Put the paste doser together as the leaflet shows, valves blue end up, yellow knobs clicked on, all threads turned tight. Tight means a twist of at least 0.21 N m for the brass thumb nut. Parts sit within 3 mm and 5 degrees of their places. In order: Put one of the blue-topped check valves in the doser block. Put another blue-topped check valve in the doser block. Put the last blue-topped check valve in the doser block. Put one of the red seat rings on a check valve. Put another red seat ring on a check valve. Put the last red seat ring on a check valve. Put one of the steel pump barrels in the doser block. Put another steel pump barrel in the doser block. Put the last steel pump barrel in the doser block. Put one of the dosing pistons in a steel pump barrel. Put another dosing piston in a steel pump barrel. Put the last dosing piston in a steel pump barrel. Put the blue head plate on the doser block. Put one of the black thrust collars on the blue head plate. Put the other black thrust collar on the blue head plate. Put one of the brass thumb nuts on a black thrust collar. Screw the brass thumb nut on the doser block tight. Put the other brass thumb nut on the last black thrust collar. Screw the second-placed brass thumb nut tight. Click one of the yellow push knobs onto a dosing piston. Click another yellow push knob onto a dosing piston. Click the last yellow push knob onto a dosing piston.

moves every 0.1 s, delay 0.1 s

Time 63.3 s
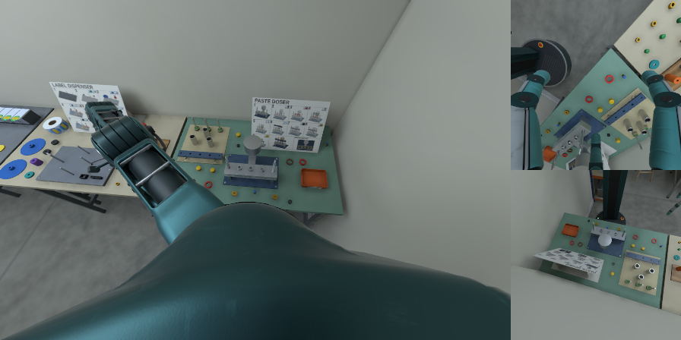C561 R391649331500600500488500599148t500416653i573542653m427542653e435573305

hold
R502504500500498500500t500506500i495497500m505497500
R504511500500495500500t500512500i490494500m510494500
R506520500501491501500t500511500i490494500m510494500
R509526500501488501500t500509500i491495500m509495500
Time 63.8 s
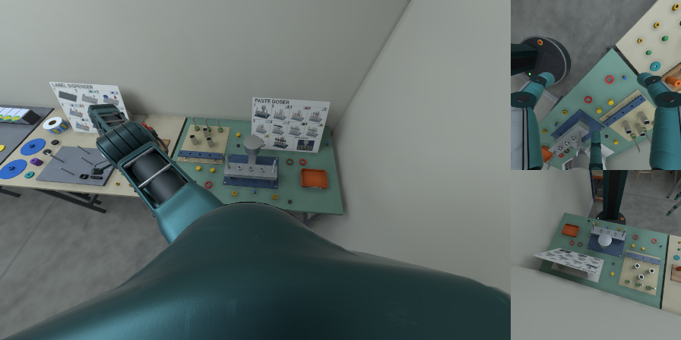C561 R392651331500600500485500599138t500423653i567539653m433539653e435575305

R511527501502486501500t500506500i491495500m509495500
R511526503502485501500t500505500i491495500m509495500
R511523504502485501500t500505500i491495500m509495500
R512522504502485501500t500507500i491495500m509495500
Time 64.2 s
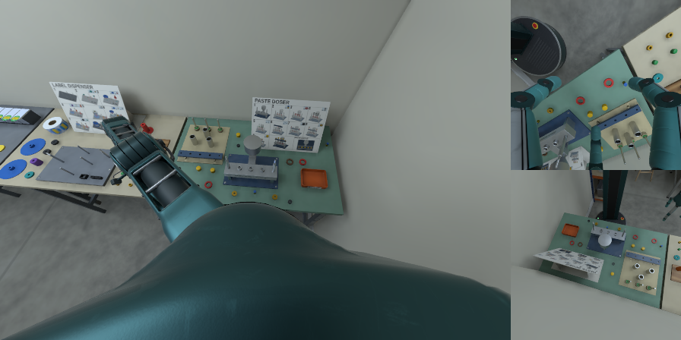C561 R397664332498600502462497592111t500434653i554531653m446531653e436583304

R511520505502486500500t500508500i490494500m510494500
R512520505502486500500t500508500i490494500m510494500
R512519505502485500500t500508500i490494500m510494500
R512519505502485500500t500508500i490494500m510494500
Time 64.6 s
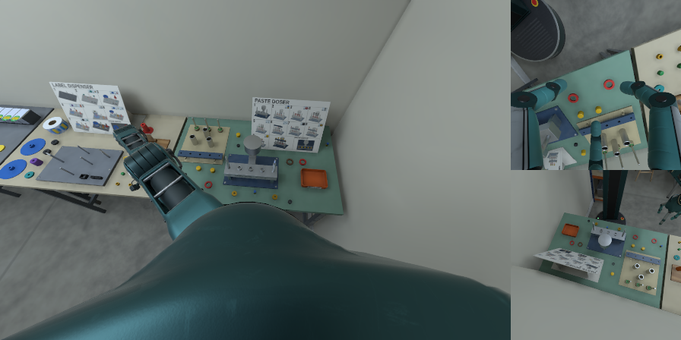C561 R401672333496600504445495583090t500442653i544525653m456525653e438591303

R512520504502486500500t500508500i489494500m511494500
R513520503502486499500t500510500i489494500m511494500e502506499
R513520503501485499500t500512500i489494500m511493500e507519494
R514521503501485500500t500512500i489493500m511493500e513536490
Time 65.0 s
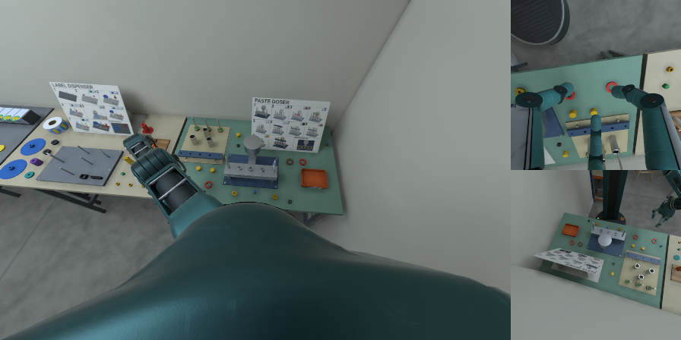C561 R407682336496600506425493566059t500455653i530517653m470517653e440595302

R517522502501486500500t500513499i489494499m510494499e516538489
R519521502500486500500t500513499i494497499m506497499e515531490
R520521501500485500500t500513500i496498500m504498500e515528491
R521520501500485500500t500503500i498499500m502499500e516526490
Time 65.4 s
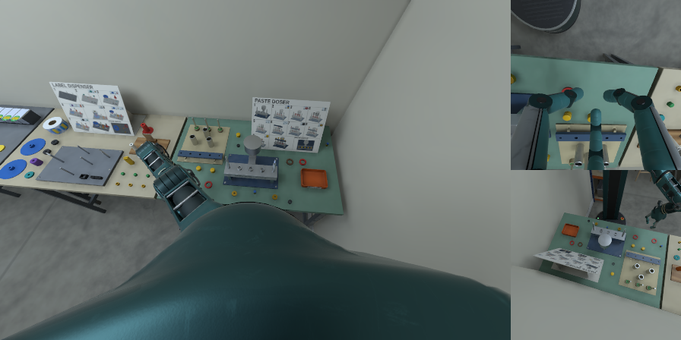C561 R415692336494600504412493548032t500471652i519511652m481511652e446610298

R524520501500485500500t500506497i489493495m511493495e519527490
R526519501499485500500t500503500i499500500m501500500e521528489
R530517501499486500500t500504499i496498498m504498498e523528488
R533515500499486500500t500509497i491495495m509495495
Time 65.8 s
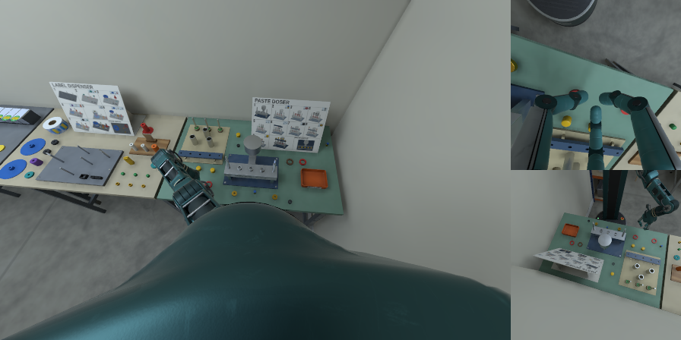C561 R425699337493600502404493529018t500478651i513507650m487507650e454622294

R536513500499486501500t500500501i503502502m497502502
R537510500499486501500t500500501i501501501m499501501
R539507500499487500500t500497503i508505504m492505504
R541504500499488500500t500499501
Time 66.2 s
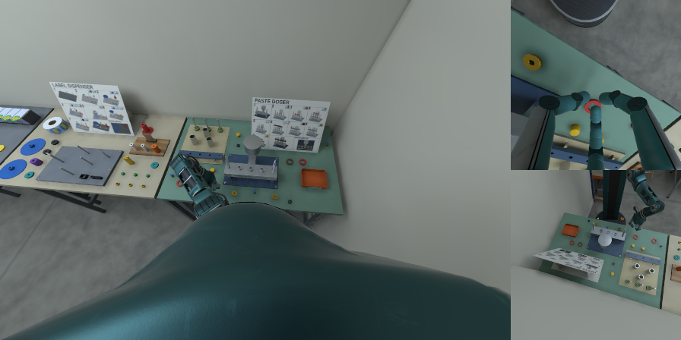C561 R442705336492600498400492505017t500480652i513508651m487508651e466633287

R542501500499489500500
R543498500500490499500
R543496500501491499500
R542494500501491499500
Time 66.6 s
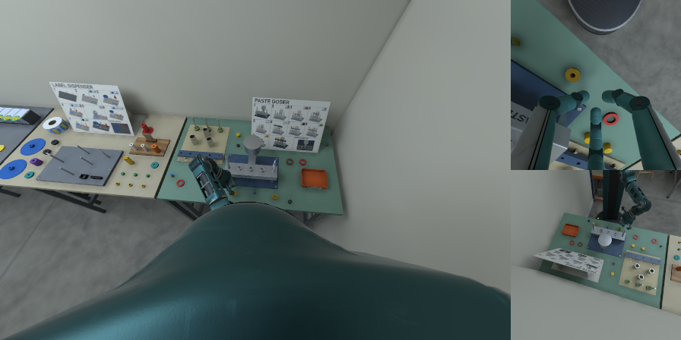C561 R461705336493600496401492489024t500480652i517510653m483510653e478641280

R541493500501492498500
R541493500501494498500
R542493501501495498500
R542494502502495497500
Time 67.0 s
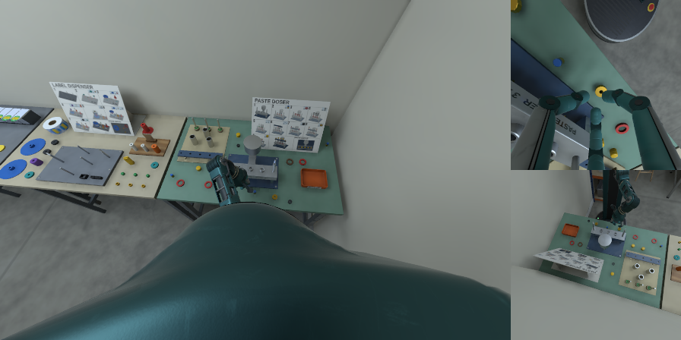C561 R480702336495600496403494478024t500480652i517510653m483510653e487645273

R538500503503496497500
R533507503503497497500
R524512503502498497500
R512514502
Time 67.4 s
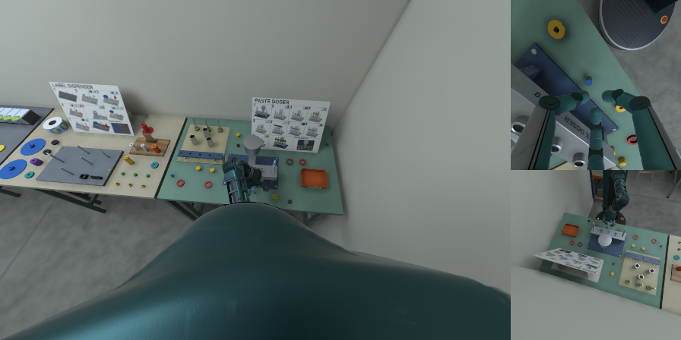C561 R496703337499600499404499472024t500480652i517510653m483510653e492647268

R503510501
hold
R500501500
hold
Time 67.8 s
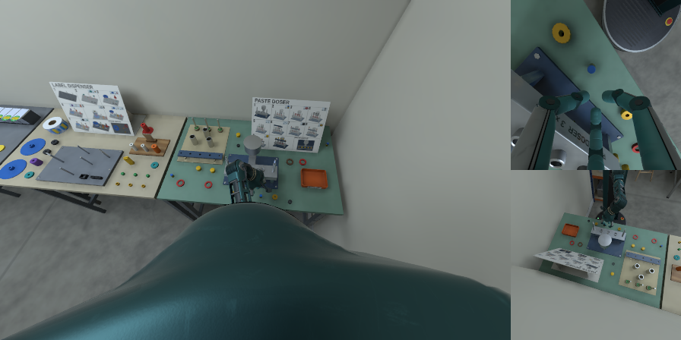C561 R498706338500600500404500472024t500480652i517510653m483510653e493647268

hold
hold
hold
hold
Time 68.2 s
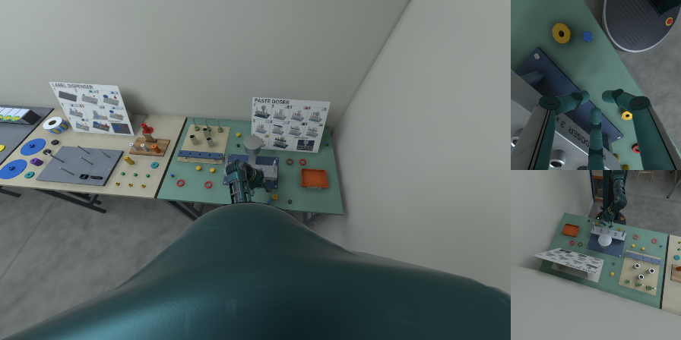C561 R498707338500600500404500472024t500480652i517510653m483510653e493647268

hold
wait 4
R507501494500502500500
R515502488500506500500
R524503483500510500500
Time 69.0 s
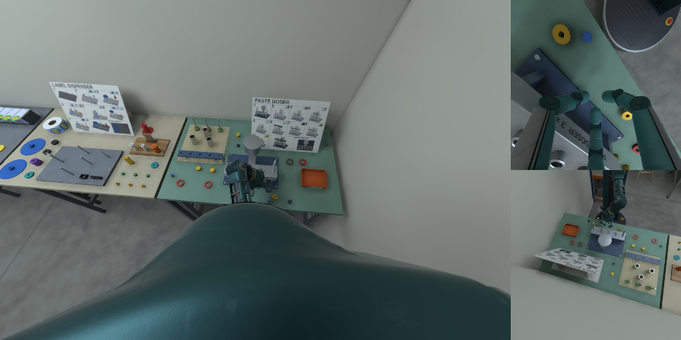C561 R499707337500600500404500473024t500480652i517510653m483510653e494647267

R531504479500512500500
R531504479500512500500
R528504481500510499500
R520503486500507499500
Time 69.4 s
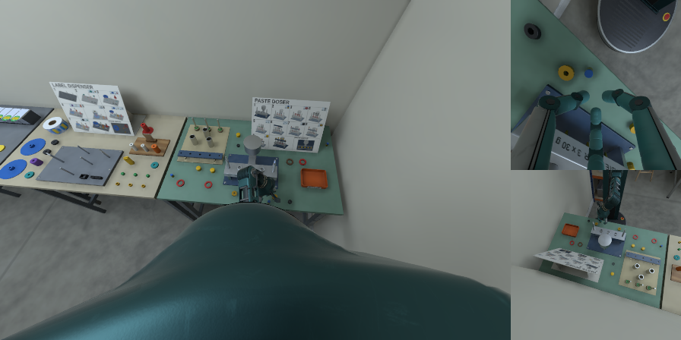C561 R509708329500600500401500487024t500480652i517510653m483510653e497649260

R513503491500504500500
R506502496500502500500
R502500499
hold
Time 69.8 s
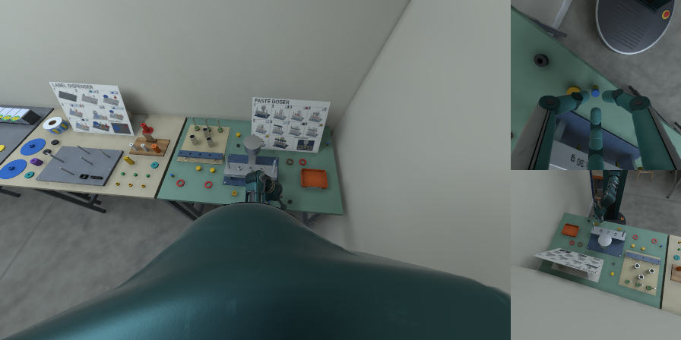C561 R517710324500600500400500497024t500480652i517510653m483510653e498649257

R500500500
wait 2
R500509500499500499500
R500517500
R500517500
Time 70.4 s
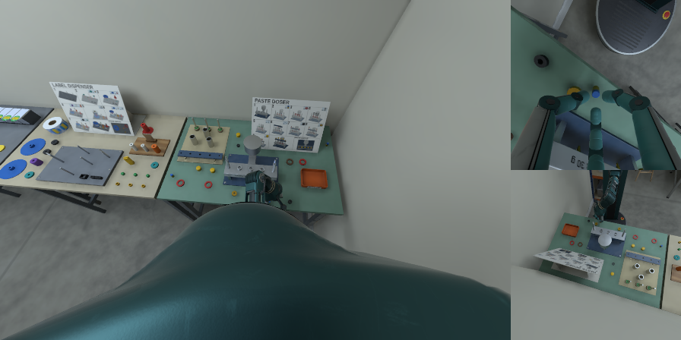C561 R517711324500600500400500497024t500480652i517510653m483510653e498649258

R500513500
R500508499
hold
hold
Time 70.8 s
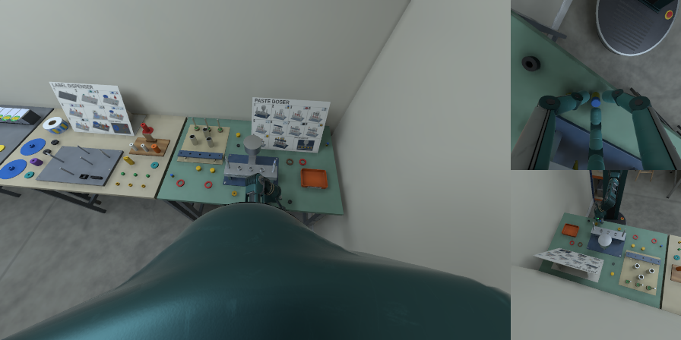C561 R517717324501600499400501497024t500480652i517510653m483510653e498649258

hold
hold
Rt500505500i495497500m505497500
hold
Rt500505500i495497500m505497500
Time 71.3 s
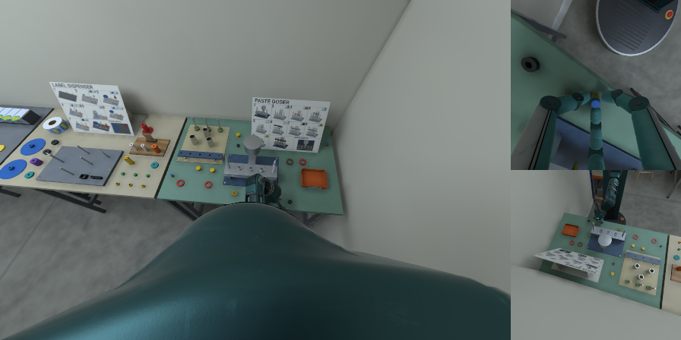C561 R517717324501600499400501497019t500482653i515509653m485509653e498649258

Rt500505500i495497500m505497500
Rt500505500i495497500m505497500
Rt500502499i496498498m504498498
Rt500506496i490495494m510494494
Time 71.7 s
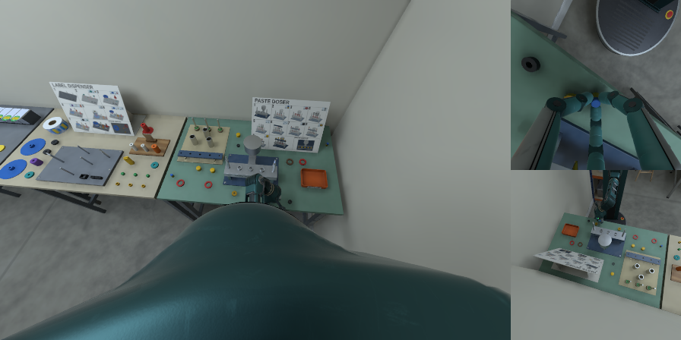C561 R517717324501600499400501497012t500486654i512507654m488507654e498649258

Rt500511494i485492490m515491490
R500496501t500512494i485491490m515491490
R499490501
R497483506501500501500i486492491
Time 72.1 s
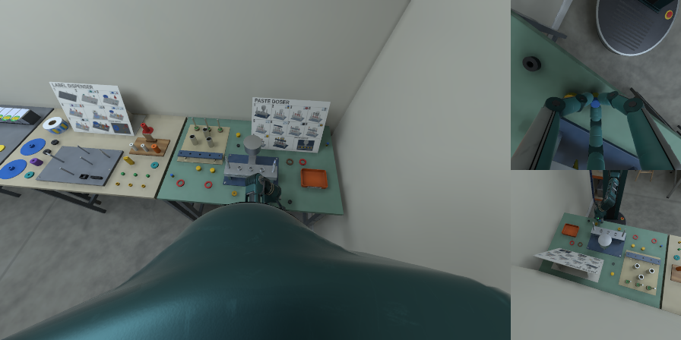C561 R517716324501600499400501497009t500486652i511506652m489506652e498649258

R493477514501499501500
R487471522500498500500
R482468529499497500500
R480467534500496500500
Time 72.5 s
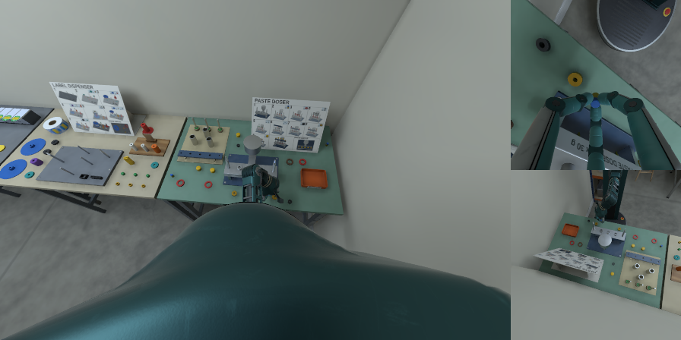C561 R513705331500600500400500495009t500486652i511506652m489506652e497649262

R479468535500496500500
R477470535499497500500
R476472537500497500500
R476478536500496500500
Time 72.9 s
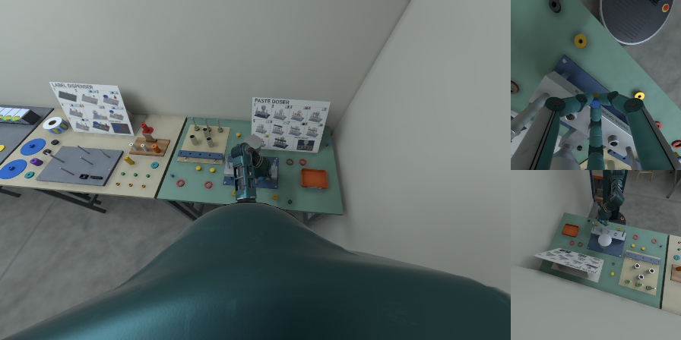C561 R504691347501600500401501490009t500486652i511506652m489506652e494644278

R476486535500496501500
R480495528500497501500
R487503518
R493506509
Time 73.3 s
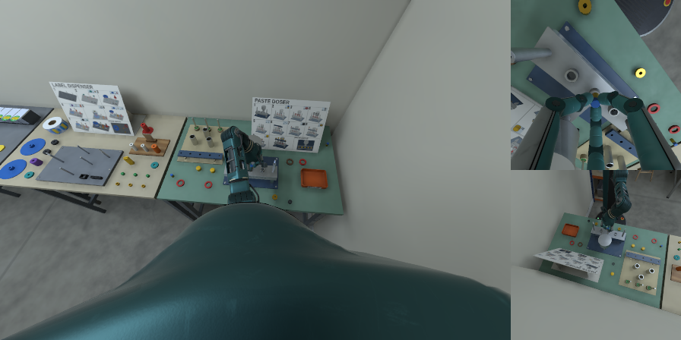C561 R495686360500600499401500485009t500486652i511506652m489506652e489636292

R498503504
hold
hold
hold
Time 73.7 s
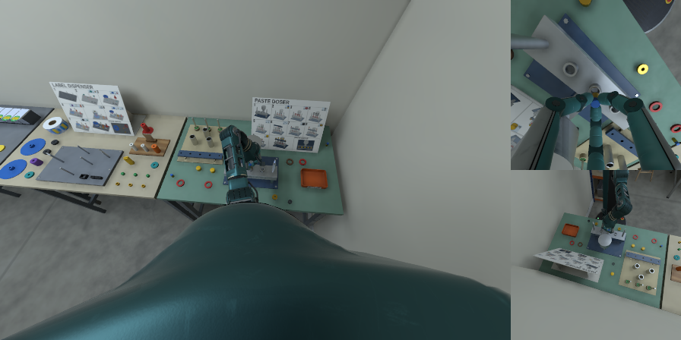C561 R493688362500600500401500485009t500486652i511506652m489506652e488635295

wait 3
R501503499
R501505498
R501507499500500499500
R500509500
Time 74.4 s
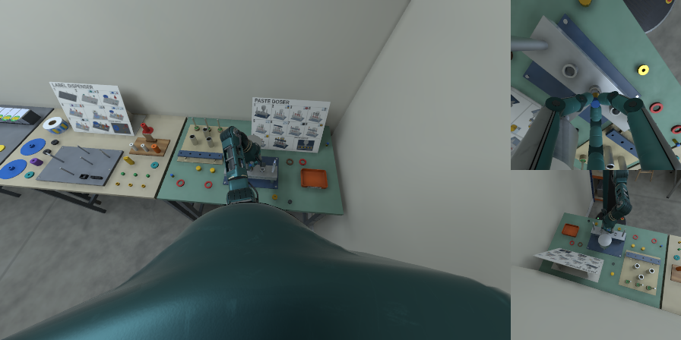C561 R494689362500600500401500485009t500486652i511506652m489506652e488635294

R500509500
R500508500t500512494i487491492m514491492
R500505500i487491492m514491492
Ri487491492m514491492
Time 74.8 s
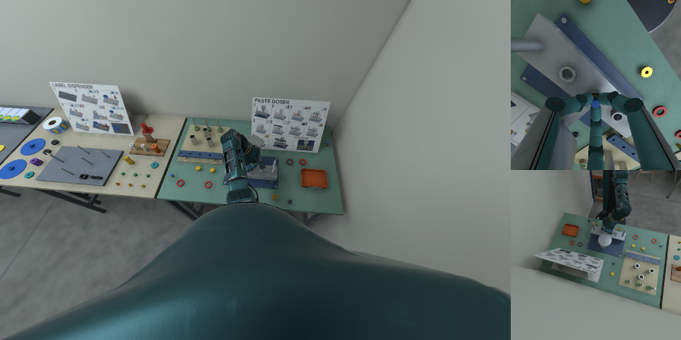C561 R494692361501600500401501485009t500486652i511506652m489506652e488635294

Ri487491492m513491492
Ri487491492m513491492
Ri487491492m513491492
Ri487491492m513491492
Ri487491492m513491492
Ri487491492m513491492
Rt500509495i490493494m510493494
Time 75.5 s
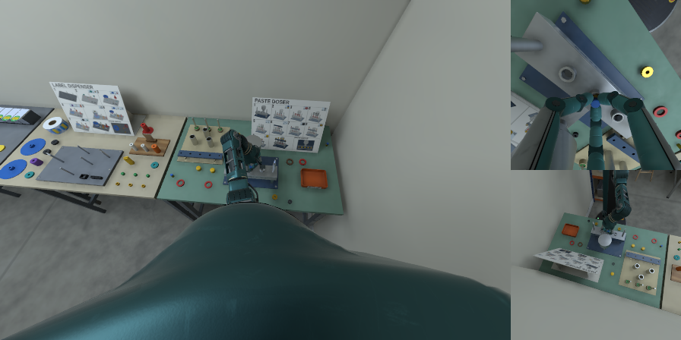C561 R494693362501600500401501485009t500486652i511506652m489506652e488635294

R500501500500501500500t500503498i497498498m504497498
R500501500500502500500t500499500i501500500m499500500
R500501500500502500500t500499500m499501500
R500500500500503500500t500498500i501501500m498501500
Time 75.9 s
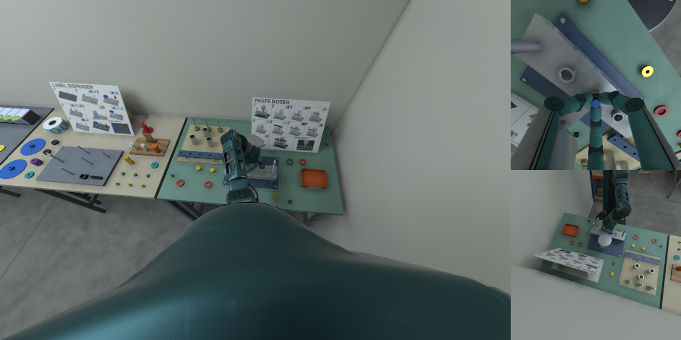C561 R494693362501600500401501486012t500485652i512507653m488507652e488635294

R500495500t500498500i502501500m498501500
R501489500500500500500t500495500i505503500m495503500
R504483499500498500500t500496500
R508477499500495500500t500498500m497502500
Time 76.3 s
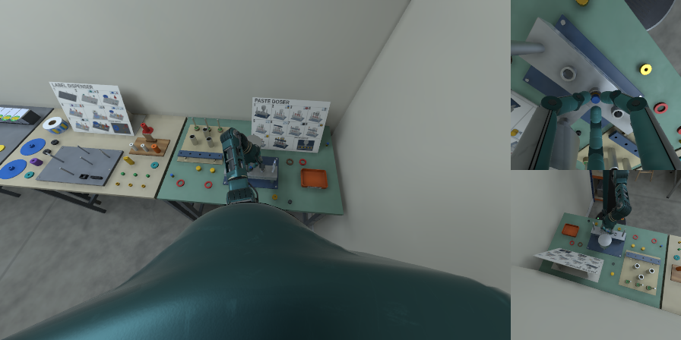C561 R494691361501600500401501488018t500482652i514508653m485508652e488635294

R515472499499493500500
R521469499499491500500
R523469499500489500500
R522470499500488500500
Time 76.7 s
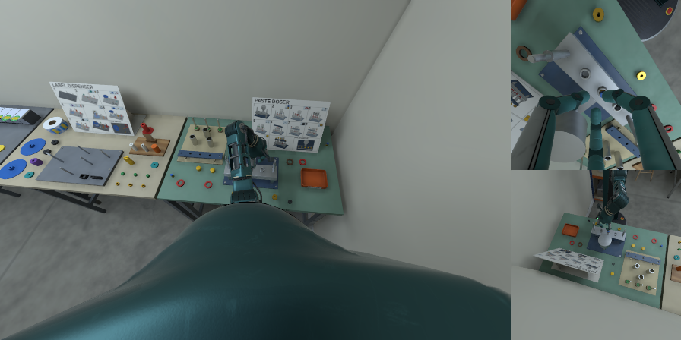C561 R501677361501600500403501476024t500480652i518510653m482510652e491636293

R518475499500490500500
R512482500500493500500
R506491500
hold
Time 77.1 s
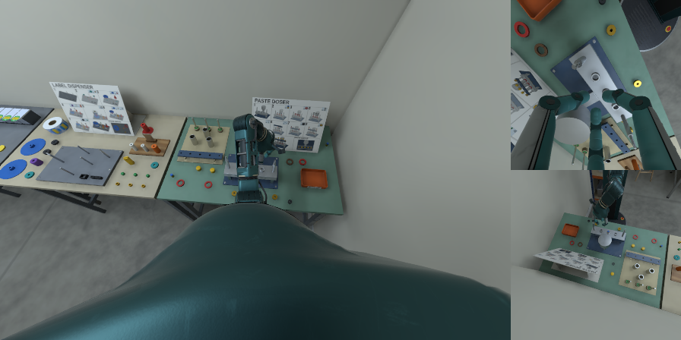C561 R508667361500600500407500463024t500480652i518510653m482510652e494636293

hold
hold
hold
B502500497
B510500489
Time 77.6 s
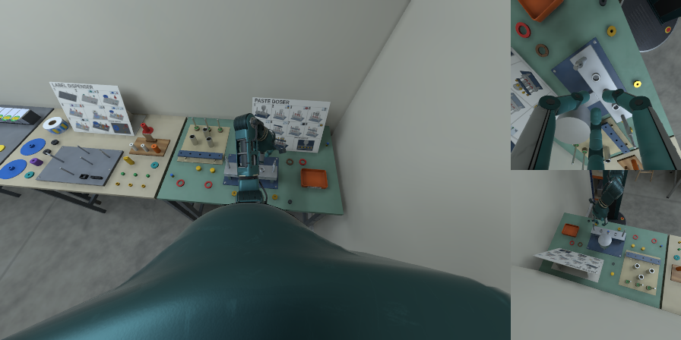C561 R508667361500600500407500464024t500480652i518510653m482510652e495636293

R500500501 B521500477
B531499465
R501503505 B541498454
B549498446
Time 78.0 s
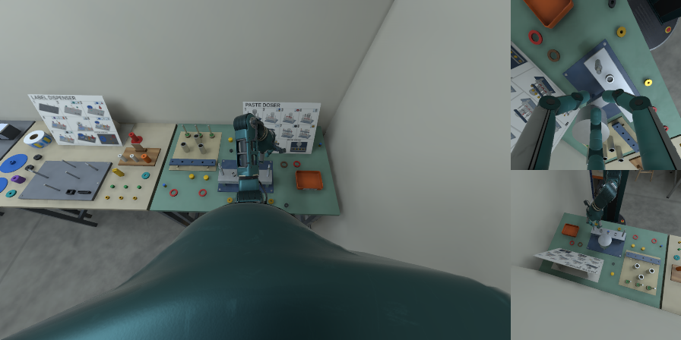C560 R509667361501600501407501464024t500480652i518510653m482510652e495636295

B556497440
R501500501 B560496433
B564496429
B566496429
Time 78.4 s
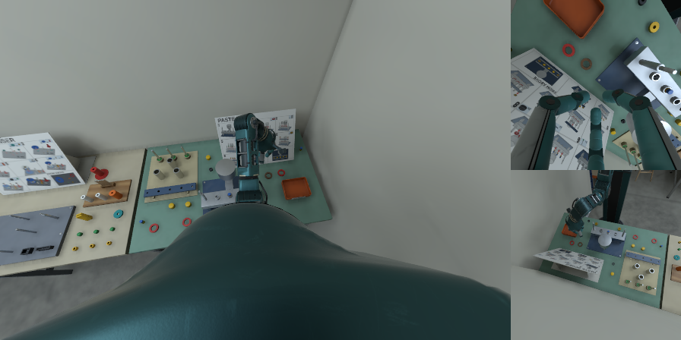C561 R509667361501600500407501464024t500480652i518510653m482510652e495636294

B565496429
B563496430
B559496435
R502499498 B553497442
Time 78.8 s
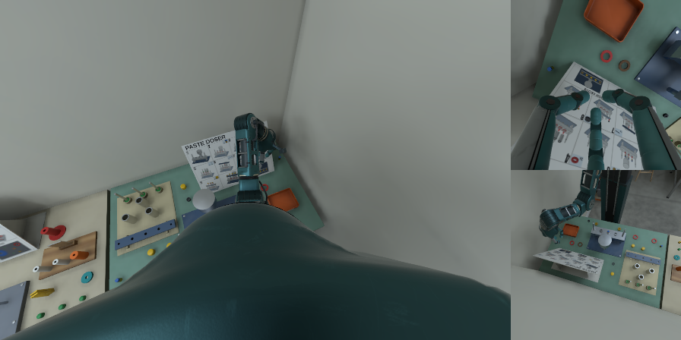C561 R509667360501600500407500464024t500480652i518510653m482510652e494636289

B546497450
B538498459
R499499498 B528498471
B517499483
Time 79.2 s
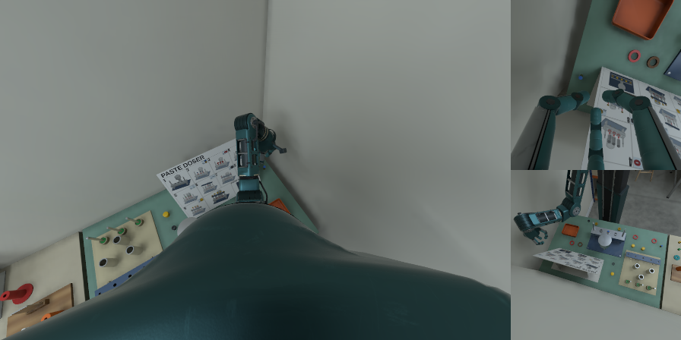C561 R509667360500600500407500464024t500480652i518510653m482510652e495636293

R498498497 B507499494
hold
hold
hold
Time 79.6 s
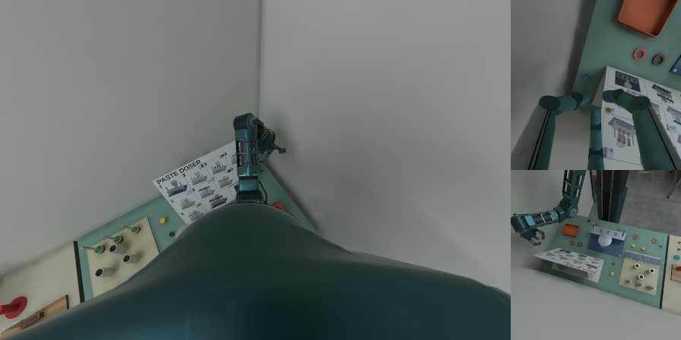C561 R508667361500600500407500464024t500480652i518510653m482510652e495636294

hold
hold
hold
hold
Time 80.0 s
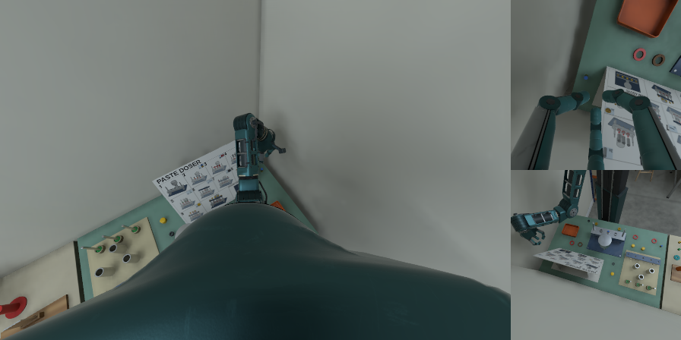C561 R508667360500600500407500464024t500480652i518510653m482510652e495636293

hold
R500489500500497500500 B500500500
R501481503500493500500
R503488511500489500500
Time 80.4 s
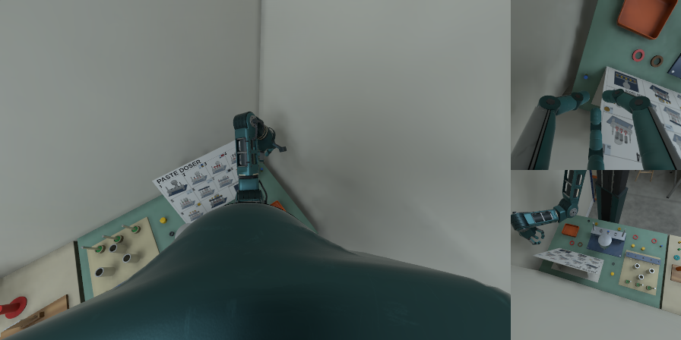C561 R508664361500600500408501460024t500480652i518510653m482510652e495636294

R505504517500486500500
R504525518500488500500
R501541516500491500500
R499549512500493500500
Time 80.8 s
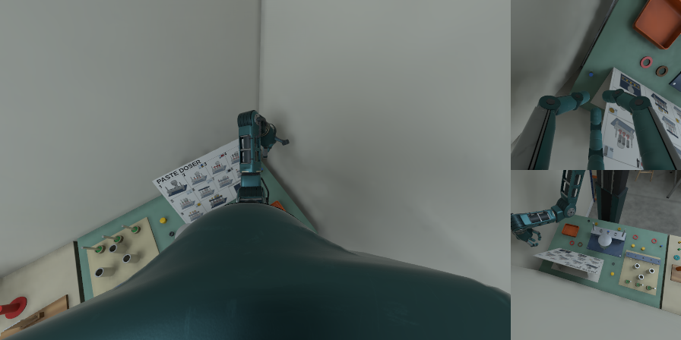C561 R510669368501600500417500445024t500480652i518510653m482510652e496634296

R499551510501493500500
R499552507501493500500
R499551504501493500500
R499547502501492501500
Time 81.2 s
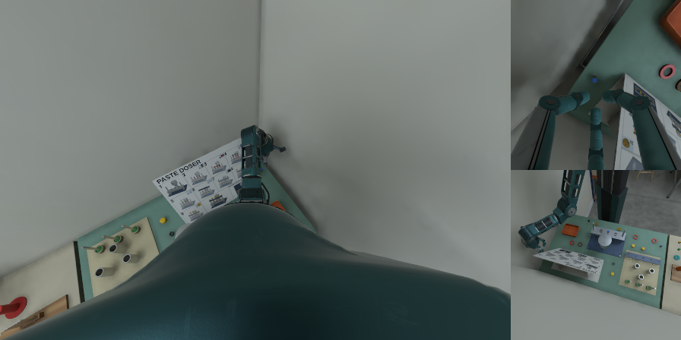C561 R510689372501600499423500437024t500480652i518510653m482510652e497635295

R499542501501492501500
R500532501501494500500
R500521500501495500500
R500510500501497500500
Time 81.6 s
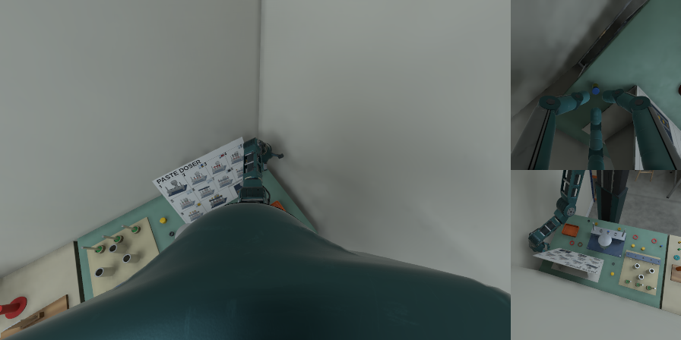C561 R509708372500600499431500428024t500480652i518510653m482510652e497635296

hold
hold
R500500499
hold
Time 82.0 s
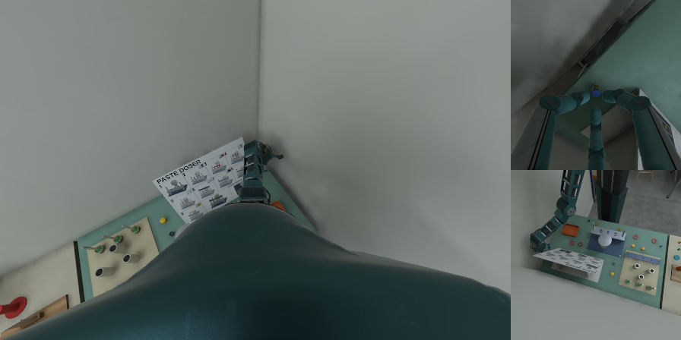C561 R509709373500600500432500427024t500480652i518510653m482510652e497635296

hold
hold
R500509500
R500518499
R500519500
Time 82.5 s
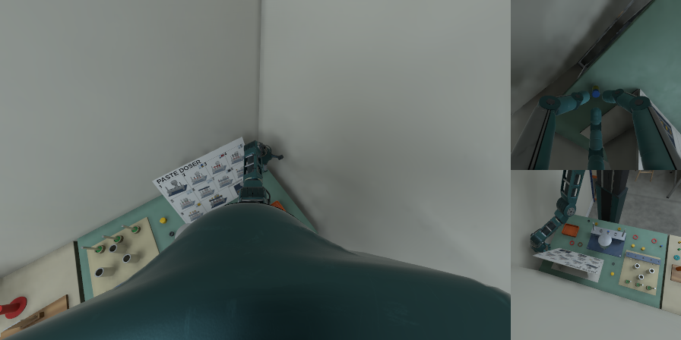C561 R509710372500600500432500427024t500480652i518510653m482510652e497634296

R500514501
R500508500
hold
hold
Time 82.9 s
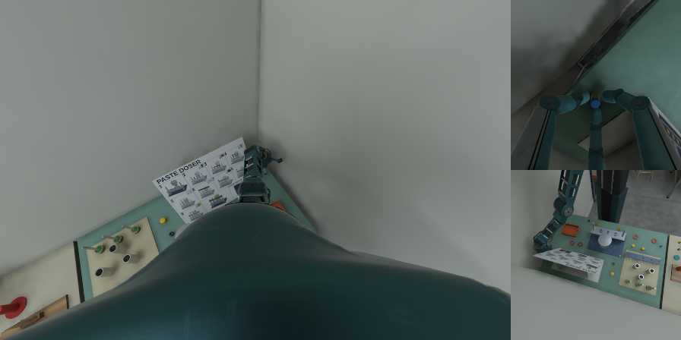C561 R509717372500600500432500427024t500480652i518510653m482510652e497632299

hold
hold
hold
Rt500505500i495497500m504497500
hold
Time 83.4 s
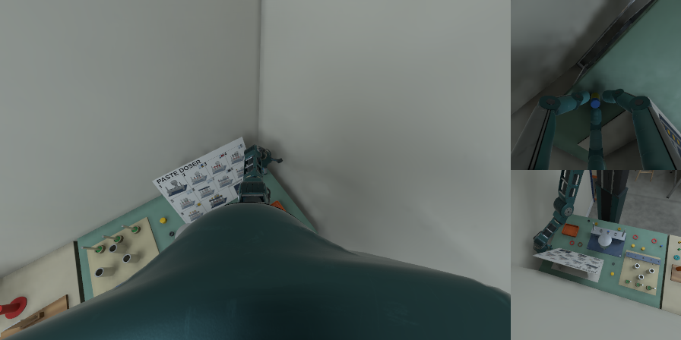C561 R509717372500600500432500427024t500480652i518510653m483510652e497632299

Rt500505500i495497500m505497500
Rt500505500i495497500m505497500
Rt500505500i495497500m505497500
Rt500501500i498499499m502499499
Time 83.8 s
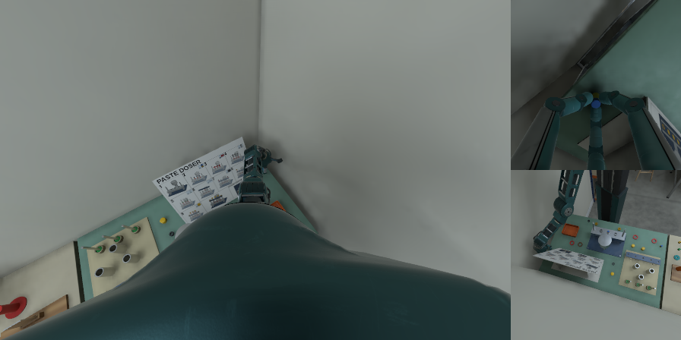C561 R509717372500600500432500427012t500486653i512507654m487507653e497632299

Rt500505497i492495495m508496495
Rt500510494i487492491m513492491
Rt500512493i484491490m516491490
hold
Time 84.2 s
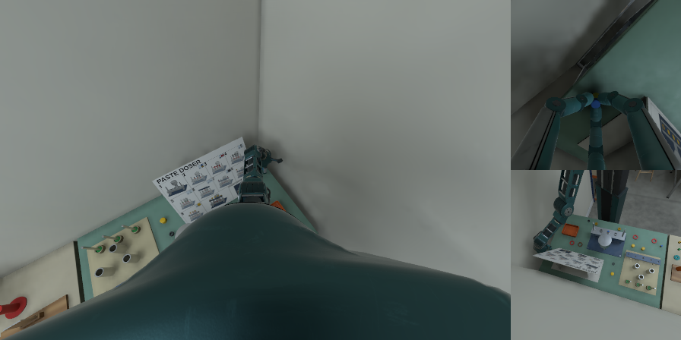C561 R509717372500600500432500427010t500487652i511506652m488507652e497632299

R500496500
R500490500500500499500
R500481500500502499500
R501472499500505500500
